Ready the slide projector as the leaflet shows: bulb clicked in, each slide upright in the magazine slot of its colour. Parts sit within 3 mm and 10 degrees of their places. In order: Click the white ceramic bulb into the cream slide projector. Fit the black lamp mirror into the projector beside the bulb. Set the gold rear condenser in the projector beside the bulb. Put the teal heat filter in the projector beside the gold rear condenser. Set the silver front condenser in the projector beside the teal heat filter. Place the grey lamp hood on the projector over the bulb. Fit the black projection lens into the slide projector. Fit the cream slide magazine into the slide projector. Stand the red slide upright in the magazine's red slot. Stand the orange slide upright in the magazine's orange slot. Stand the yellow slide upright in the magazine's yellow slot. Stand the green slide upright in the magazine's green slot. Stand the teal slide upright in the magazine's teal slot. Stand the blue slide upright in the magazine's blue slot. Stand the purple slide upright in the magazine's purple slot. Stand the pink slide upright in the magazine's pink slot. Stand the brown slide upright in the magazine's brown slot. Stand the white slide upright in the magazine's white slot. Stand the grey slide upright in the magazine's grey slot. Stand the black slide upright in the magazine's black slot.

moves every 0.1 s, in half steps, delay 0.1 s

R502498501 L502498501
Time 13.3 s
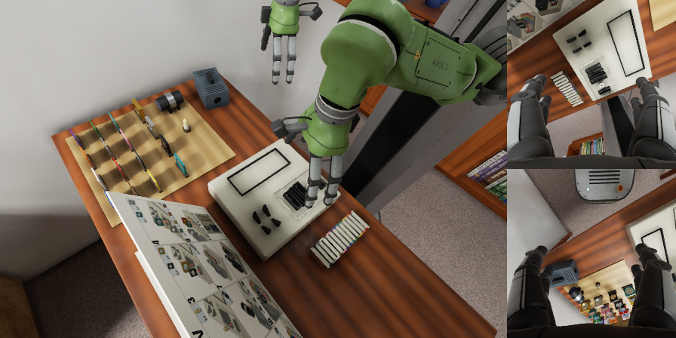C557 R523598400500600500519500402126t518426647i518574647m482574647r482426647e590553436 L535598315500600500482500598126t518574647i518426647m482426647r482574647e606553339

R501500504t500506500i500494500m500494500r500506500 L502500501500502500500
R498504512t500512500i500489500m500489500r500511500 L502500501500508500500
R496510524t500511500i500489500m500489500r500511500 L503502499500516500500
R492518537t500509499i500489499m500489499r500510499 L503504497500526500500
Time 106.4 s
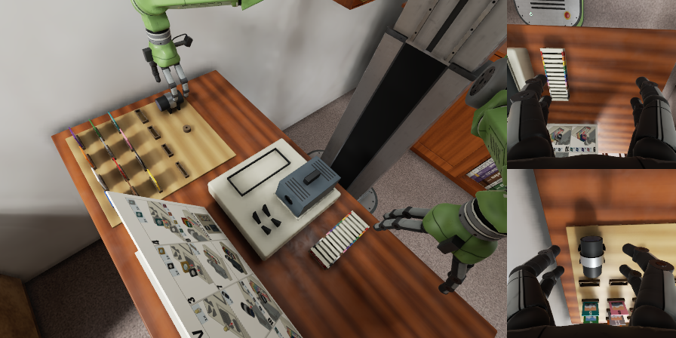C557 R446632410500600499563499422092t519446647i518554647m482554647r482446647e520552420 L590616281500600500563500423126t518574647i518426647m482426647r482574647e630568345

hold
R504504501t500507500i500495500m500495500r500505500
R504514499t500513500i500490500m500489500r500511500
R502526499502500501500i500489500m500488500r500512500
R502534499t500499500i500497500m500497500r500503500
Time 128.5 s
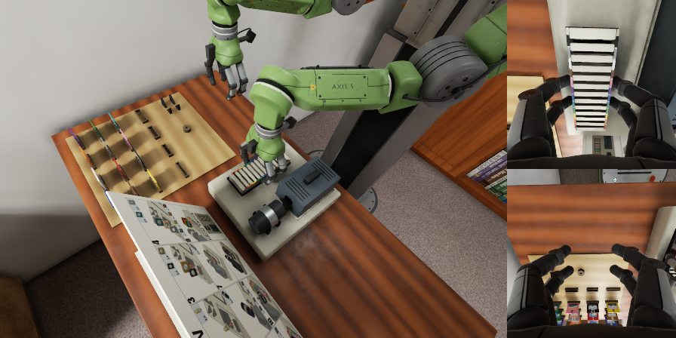C557 R490616394500600500564500423059t519462647i518538647m482538646r482462646e562560423 L517636339500600501563500422056t518536646i518463647m482463646r482536646e593562346

Lt500503500i500498500m500498500r500503500
Lt500505500i500495500m500495500r500505500
Li500496500m500496500
hold
hold
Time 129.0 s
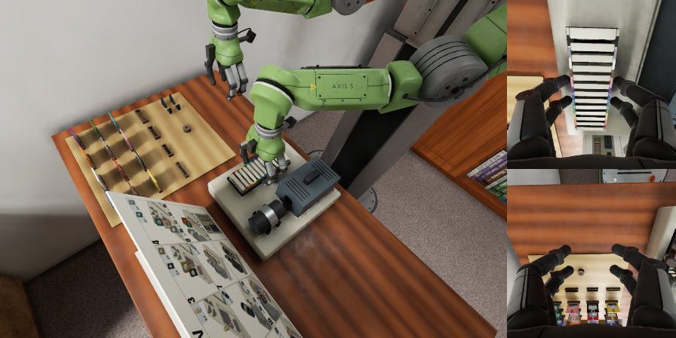C557 R490616394500600500564500423059t519462647i518538647m482538646r482462646e562560423 L517636339500600501563500422065t518541646i518460647m482460646r482540646e593562346

hold
L502498499
L502494499
L502488501
L502476501
L502460499
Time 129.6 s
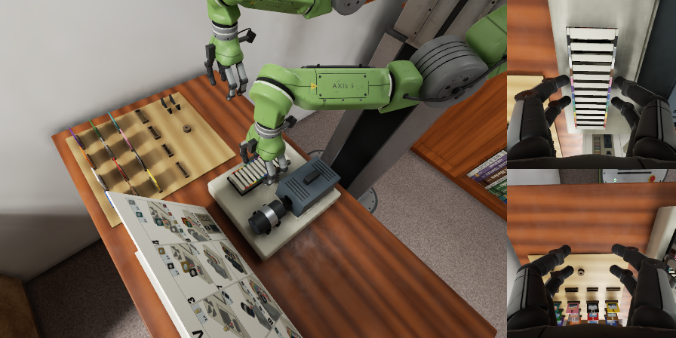C557 R490616394500600500564500423059t519462647i518538647m482538646r482462646e562560423 L517635339500600501563500422067t518541646i518459646m482459646r482541646e593562346

L509454505
L523460515
R503500497 L539476530
R501502488499500502500 L554492543
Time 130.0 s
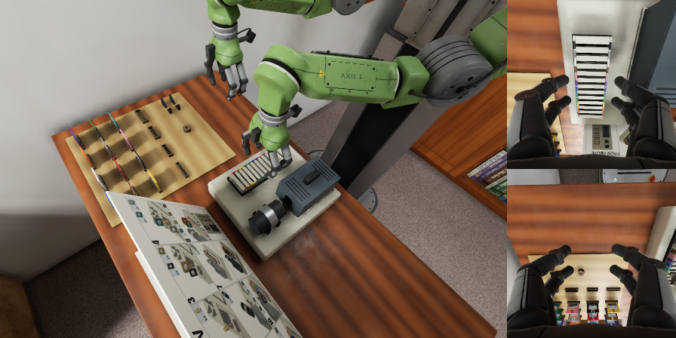C557 R490616394500600500564499423059t519462647i518538647m482538646r482462646e562560423 L518626341500600501563500422067t518541646i518459646m482459646r482541646e596562346

R497504474497500503500 L570504554
R492510458496500505500 L578512561
R487516438493502508500 L581518564
R484520420491502510500 L581520564
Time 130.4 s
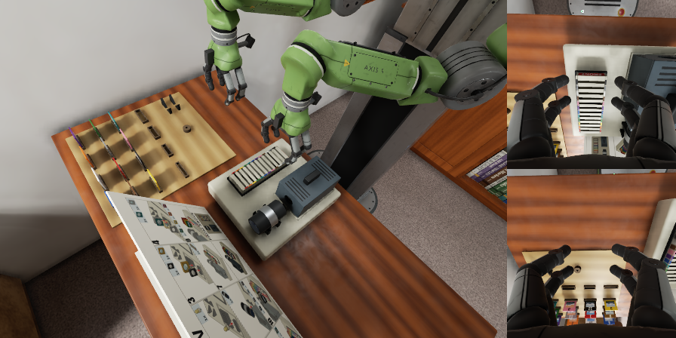C557 R488618387498600498564500423059t519462647i518538647m482538646r482462646e559560421 L534627353500600500563500422067t518541646i518459646m482459646r482541646e614567351

R479522408490500512500 L583520564
R478526400490500514500 L583522564
R479526396489500516500 L574520560
R479526396487500515500 L564516550
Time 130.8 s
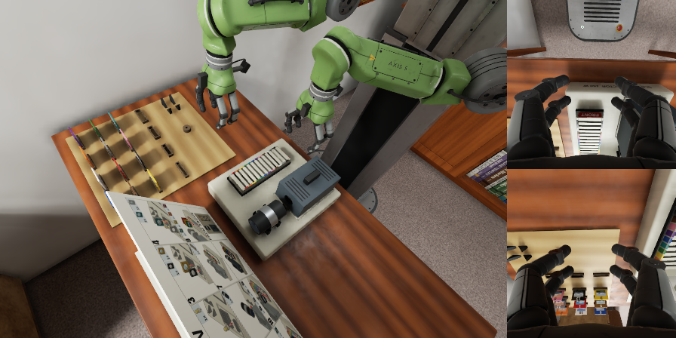C557 R484623369491599492563500422059t519462647i518538647m482538646r482462646e555561416 L550630366500600500563500422067t518541646i518459646m482459646r482541646e625568351

R479524402488500513500 L550514542
R480522413488500511500 L538510532
R484518428491500510500 L527506523
R489512445493500508500 L519506514
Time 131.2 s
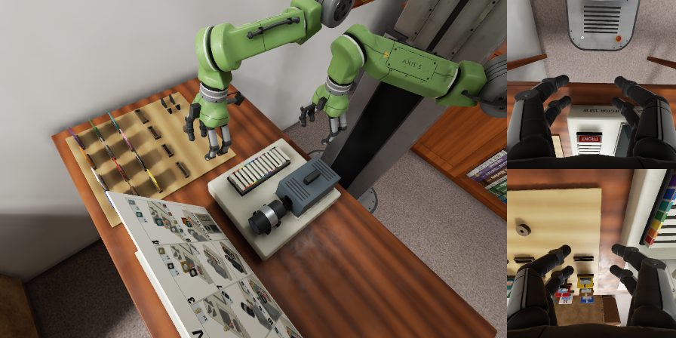C557 R479629348482597485563500422059t519462647i518538647m482538646r482462646e548561407 L561633375500600500563500422067t518541646i518459646m482459646r482541646e633568349

R492508462494500507500 L512504508
R497504476494500505500 L507500504
R498502487
hold
